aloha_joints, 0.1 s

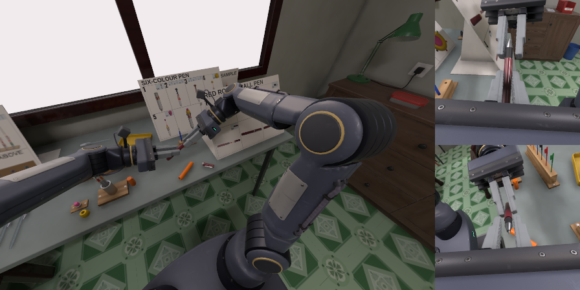R joints -45 10 -54 98 44 82 89, 414 -123 175, 6 82 -57, 96 -20 -19, 19. L joints -8 25 11 103 63 57 66, 419 -77 150, -6 -96 -26, -100 7 0, 12. Torso joints 290. Base. Camera 43 -39 527, 62 -34 -71, -48 -88 0
[-0.143, 0.434, 0.186, 1.798, 1.091, 1.003, 1.150, 0.11, -0.782, 0.170, -0.942, 1.703, 0.766, 1.429, 1.559, 0.17, 0.290, 0.000, 0.000, 0.000]

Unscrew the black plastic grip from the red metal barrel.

[-0.143, 0.434, 0.186, 1.798, 1.092, 1.003, 1.150, 0.00, -0.815, 0.180, -0.982, 1.701, 0.774, 1.438, 2.078, 0.17, 0.290, 0.000, 0.000, 0.000]
